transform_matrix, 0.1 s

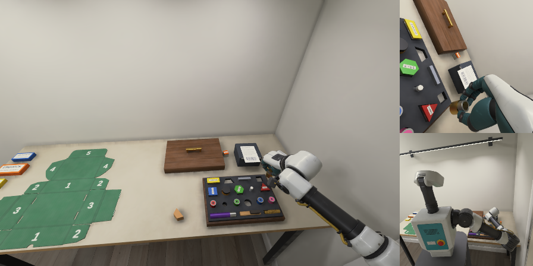R 425 -430 135, 11 -31 -94, 97 22 4, 16, tips 15 31 124, 24 64 125, 6 62 125, -10 42 56, -22 42 51. Base. Camera 74 -27 706, 75 -19 -63, -25 -97 0
matrix: -0.192 0.975 0.112 0.425 0.926 0.218 -0.309 -0.430 -0.326 0.045 -0.944 0.135; gripper: 0.016; thumb: 0.015 0.031 0.124; index: 0.024 0.064 0.125; middle: 0.006 0.062 0.125; ring: -0.010 0.042 0.056; little: -0.022 0.042 0.051
base: 0.000 0.000 0.000

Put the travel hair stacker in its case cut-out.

matrix: -0.238 0.962 0.133 0.396 0.917 0.268 -0.294 -0.380 -0.318 0.052 -0.947 0.135; gripper: 0.002; thumb: 0.016 0.043 0.121; index: 0.023 0.057 0.124; middle: 0.006 0.056 0.123; ring: -0.011 0.042 0.056; little: -0.021 0.041 0.051
